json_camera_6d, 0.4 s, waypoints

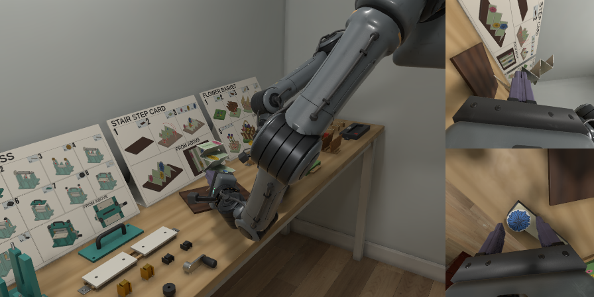R 149 140 1176, 3 94 35, -39 -31 87, 66. L -33 78 1115, -31 -35 89, 26 -93 -27, 0. Base. Camera 1396, -3 -94 -35
{"right": {"position": [0.149, 0.140, 1.176], "rotation": [-0.921, 0.164, -0.352, -0.387, -0.310, 0.868], "gripper": 0.066}, "left": {"position": [-0.033, 0.078, 1.115], "rotation": [-0.914, -0.151, -0.377, 0.265, -0.925, -0.271], "gripper": 0.000}, "base": [0.000, 0.000, 0.000]}

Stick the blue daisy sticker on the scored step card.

{"right": {"position": [0.149, 0.152, 1.180], "rotation": [-0.922, 0.163, -0.352, -0.387, -0.310, 0.868], "gripper": 0.066}, "left": {"position": [-0.033, 0.078, 1.116], "rotation": [-0.916, -0.140, -0.375, 0.254, -0.928, -0.273], "gripper": 0.000}, "base": [0.000, 0.001, 0.000]}
